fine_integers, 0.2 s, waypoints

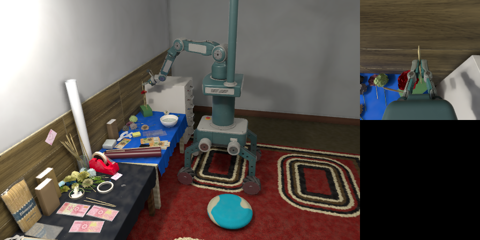R 742 -220 273, 92 3 -40, 4 -100 1, 3. Base. Camera -219 1880 1034, 26 -86 -44, -96 -27 -4
74161,-22049,27291,-26168,-644,-17147,287,0,0,0

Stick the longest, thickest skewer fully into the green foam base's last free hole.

74056,-22037,25568,-26207,-625,-17092,0,-97,-1,7
